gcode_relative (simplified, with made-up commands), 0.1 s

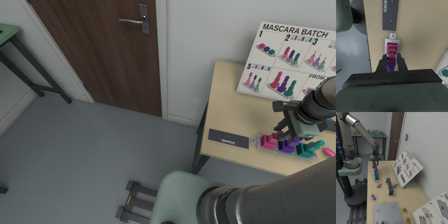R 328 -143 951, 0 0 -100, 98 18 0, 27. Base. Camera -1 169 1458, 51 14 -85, 27 -96 0

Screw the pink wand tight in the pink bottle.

G91 G1 X0.0 Y0.0 Z0.0 A0.0 B0.2 C12.6 S27.4
